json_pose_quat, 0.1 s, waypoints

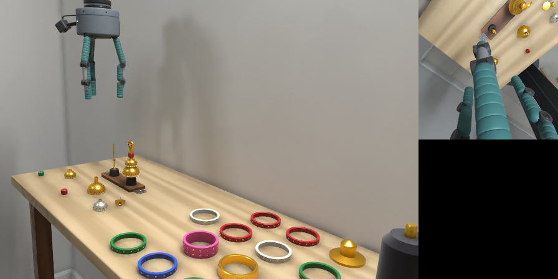R 516 -50 215, 1 0 -100, -5 -100 0, 80. Base. Camera 98 -906 309, 67 71 -22, 74 -68 4
{"arm": {"position": [0.516, -0.050, 0.215], "rotation": [0.000, 1.000, -0.023, 0.005], "gripper": 0.080}, "base": [0.000, 0.000, 0.000]}

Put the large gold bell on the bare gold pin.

{"arm": {"position": [0.469, -0.124, 0.180], "rotation": [0.000, 1.000, 0.000, 0.000], "gripper": 0.058}}
